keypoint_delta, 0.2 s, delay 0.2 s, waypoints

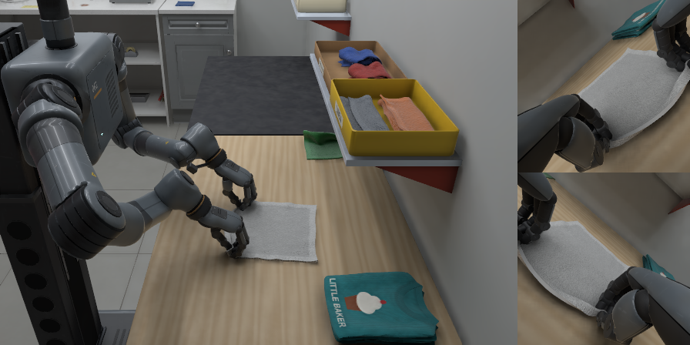R -70 766 919, 6 100 0, 100 -6 2, 0, tips 18 45 119, 25 59 123, 6 59 122, -14 59 121. L -53 766 1103, 4 100 -1, -98 4 19, 0, tips 17 -48 118, 24 -57 123, 6 -58 122, -14 -58 121. Base. Camera 782, 0 51 86, 100 0 0

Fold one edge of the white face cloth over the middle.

R505503499500499500500499501t504524487i498481492m500492498r500497500 L506504499498499501498500501t504480491i499518493m500509499r500504500 B500500500
